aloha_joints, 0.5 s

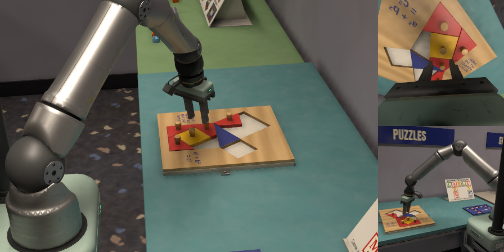R joints -46 45 12 88 -16 39 19, 410 499 70, 12 12 -99, -72 70 0, 40. Torso joints 520. Base. Camera 264 -1077 913, 7 87 -48, 99 -9 -3
[-0.799, 0.779, 0.210, 1.542, -0.271, 0.676, 0.337, 0.37, 0.520, 0.000, 0.000, 0.000]

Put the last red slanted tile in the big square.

[-0.802, 1.143, 0.232, 0.819, -0.243, 1.140, 0.189, 0.37, 0.520, 0.000, 0.000, 0.000]
